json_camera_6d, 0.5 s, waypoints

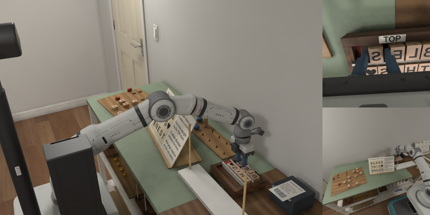R 352 248 1490, 6 89 46, 39 40 -83, 32. Base. Camera 978, -5 -89 -46
{"arm": {"position": [0.352, 0.248, 1.490], "rotation": [0.919, -0.225, 0.323, 0.390, 0.402, -0.828], "gripper": 0.032}, "base": [0.000, 0.000, 0.000]}

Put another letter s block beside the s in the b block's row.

{"arm": {"position": [0.348, 0.219, 1.482], "rotation": [0.934, -0.209, 0.291, 0.353, 0.411, -0.840], "gripper": 0.031}, "base": [0.000, 0.000, 0.000]}
